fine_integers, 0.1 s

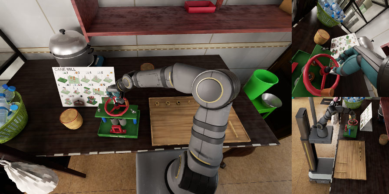R 443 295 997, 5 7 -100, 50 86 9, 20, tips 13 23 104, 18 56 105, 3 55 106. Base. Camera 14 154 1543, 61 -4 -79, -7 -100 0
44329,29479,99745,8068,30063,1290,1993,1281,2296,10424,1770,5567,10542,348,5530,10570,0,0,0

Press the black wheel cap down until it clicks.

44283,29511,99783,8070,30070,1297,2013,1282,2270,10427,1767,5575,10540,351,5539,10567,9,-16,0
